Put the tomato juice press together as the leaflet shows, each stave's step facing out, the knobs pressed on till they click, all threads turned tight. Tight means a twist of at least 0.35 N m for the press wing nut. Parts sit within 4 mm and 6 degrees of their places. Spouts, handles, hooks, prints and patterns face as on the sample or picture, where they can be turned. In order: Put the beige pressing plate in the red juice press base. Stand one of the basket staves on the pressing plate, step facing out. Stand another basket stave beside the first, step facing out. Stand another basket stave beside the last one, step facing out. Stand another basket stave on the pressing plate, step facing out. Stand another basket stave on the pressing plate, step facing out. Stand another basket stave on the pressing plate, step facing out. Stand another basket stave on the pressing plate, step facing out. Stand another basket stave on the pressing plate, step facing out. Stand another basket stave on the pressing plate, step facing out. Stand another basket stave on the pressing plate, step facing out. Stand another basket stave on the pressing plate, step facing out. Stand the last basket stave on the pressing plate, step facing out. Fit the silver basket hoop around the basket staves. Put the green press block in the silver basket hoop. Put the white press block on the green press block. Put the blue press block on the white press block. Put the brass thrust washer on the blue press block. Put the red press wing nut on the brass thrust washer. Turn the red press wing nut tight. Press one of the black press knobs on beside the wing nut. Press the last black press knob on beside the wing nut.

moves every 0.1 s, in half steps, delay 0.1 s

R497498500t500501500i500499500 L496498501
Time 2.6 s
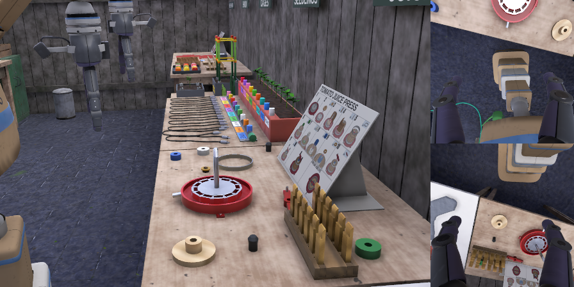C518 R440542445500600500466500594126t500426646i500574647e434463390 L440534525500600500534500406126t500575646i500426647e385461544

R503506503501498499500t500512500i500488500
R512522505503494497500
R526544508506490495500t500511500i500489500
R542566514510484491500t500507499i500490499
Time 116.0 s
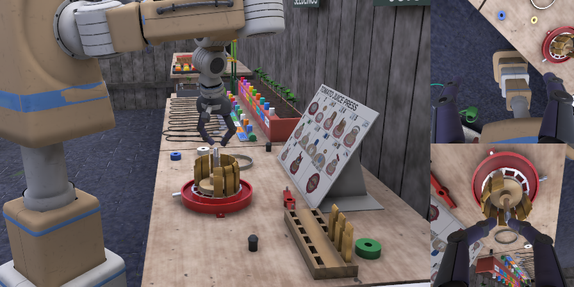C518 R501581519506595530405497530016t500483646i500516646e518497453 L433524588500600500576500435126t500575646i500426647e376448577

R587504417499484499500
R587504417500484497500
R587506417500486497500
R587506417497486497500
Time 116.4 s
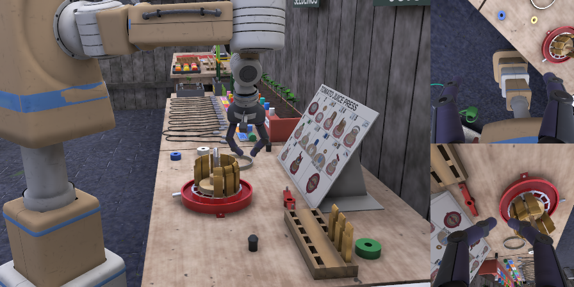C518 R519583501503595531402497519016t500483646i500516646e514501428 L433523588500600500576500435126t500575646i500426647e376448577

R585506418497484497500
R584504419500484497500
R584504417500484497500
R582504418499486496500
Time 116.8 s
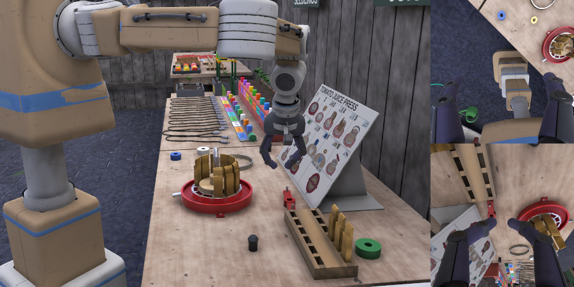C518 R539585483500595531400498508016t500483646i500516646e509503418 L433523588500600500576500435126t500575646i500426647e376449577

R581506422499486496500
R572506430500488497500e518494532
R558516445500488497500e522496542
R543530461499490496500
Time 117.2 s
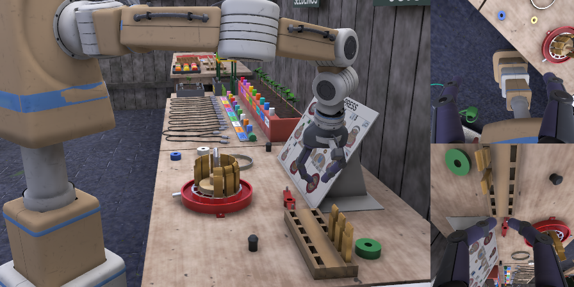C518 R556587466498595532400499497016t500483646i500516646e510503421 L433523588500600500576500435126t500575646i500426647e375448578

R527538473497494497500
R511538485
R500528494
hold
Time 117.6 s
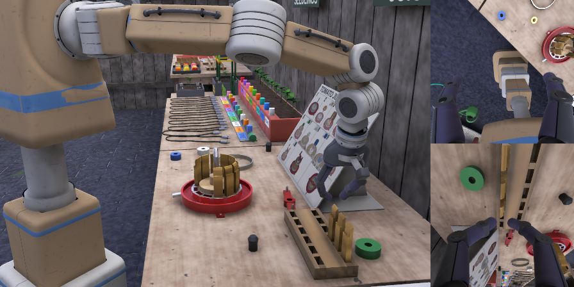C518 R563595460497595531400499492016t500483646i500516646e514505428 L433523588500600500576500435126t500575646i500426647e375449577

hold
hold
hold
hold
hold
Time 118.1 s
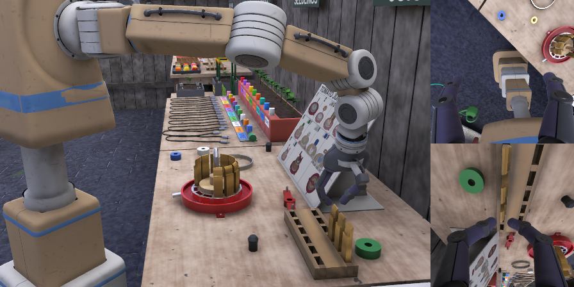C518 R563597460498595531400500492016t500483646i500516646e514506428 L433523588500600500576500435126t500575646i500426647e375449577

R496494501
hold
hold
R497498500
R497508500
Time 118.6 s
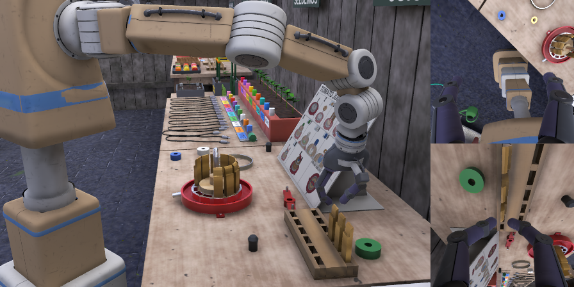C518 R563597460498595531400500492016t500483646i500516646e514506428 L433523588500600500576500435126t500575646i500426647e375449577

R496518501t500504500i500495500
R496520501
R496518501t500504500
R496510501t500504500i500495500
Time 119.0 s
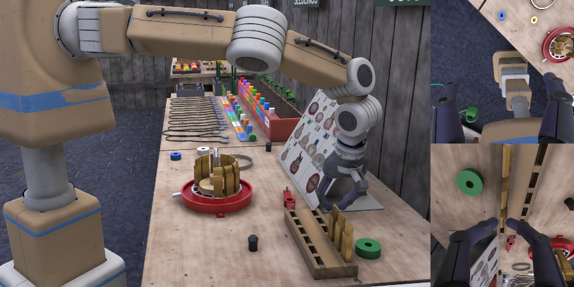C518 R563601460497595531400500492010t500486646i500513647e514508430 L433523588500600500576500435126t500575646i500426647e375449577

Rt500504500i500495500
Rt500504500i500495500
Rt500502499i500495498
Rt500510495i500484492
Rt500517490i500473484
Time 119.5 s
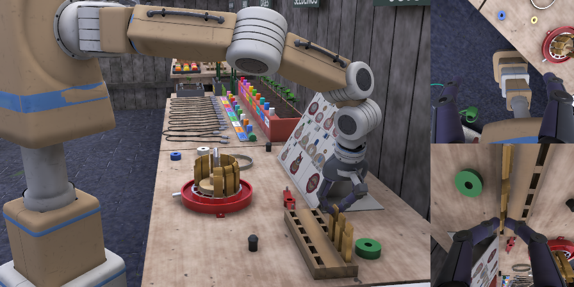C518 R563602460498595531400500492003t500489646i500509647e514509430 L433523588500600500576500435126t500575646i500426647e375449577

R496494498t500520489i500471482
R494478500
R496460501
R491442505
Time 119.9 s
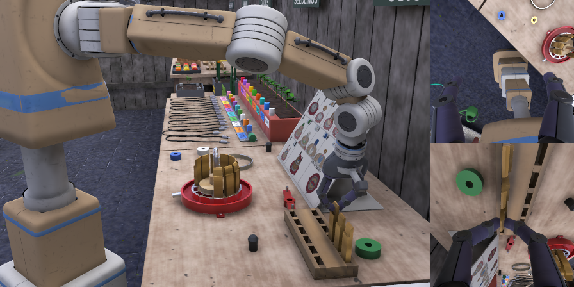C518 R563600460498595531400500492000t500491645i500508646e514508430 L434523588500600500576500435126t500575646i500426647e375449577

R484434512500498500500
R470442524
R456456537
R439464555
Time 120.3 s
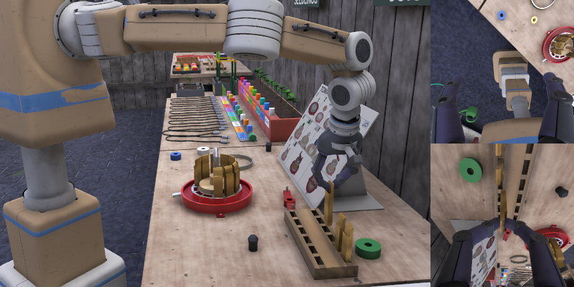C518 R559588464498595531400500492000t500491645i500508646e512503425 L433523588500600500576500435126t500575646i500426647e375449577

R423468570
R415470576
R412468579
R412468579
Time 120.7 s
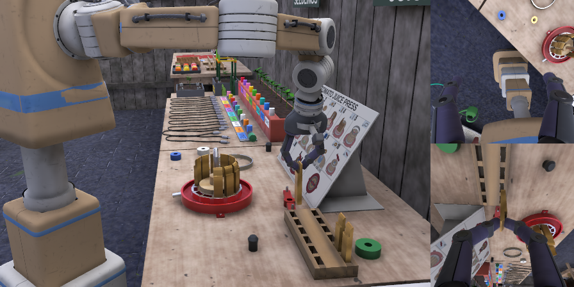C518 R544582479498595530400501492000t500491645i500508646e509502419 L433523588500600500576500435126t500575646i500426647e375449577

R409468579
R410470576e516480536 Le507502496
R410468576
R407466576
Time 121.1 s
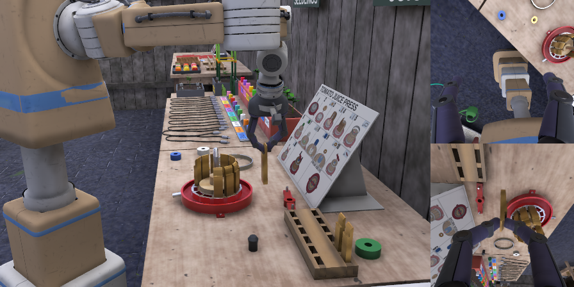C518 R525575496498595531400501492000t500491645i500508646e511500423 L433523588500600500576500435126t500575646i500426647e376449577

R406470571500498503500
R403476571
R404484567500500503500
R405496562e512480591
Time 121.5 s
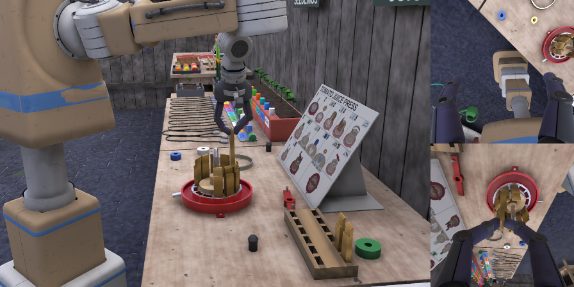C518 R505570512498595530400500491000t500491645i500508646e516495437 L433523588500600500576500435126t500575646i500426647e376449577

R412510552e507486588
R427526539e503500575
R438546526500500503500
R447564516
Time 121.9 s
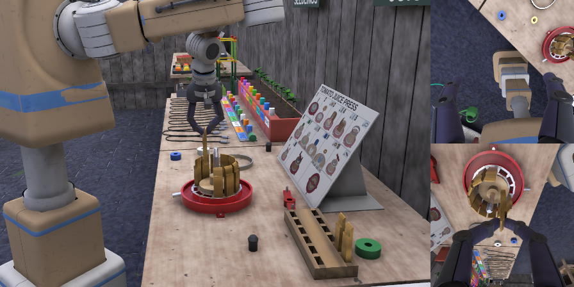C518 R488574523497595530400500491000t500491645i500508646e518492457 L433524588500600500576500435126t500575646i500426647e376448577

R457576509
R470566505
R483550505
R499532511
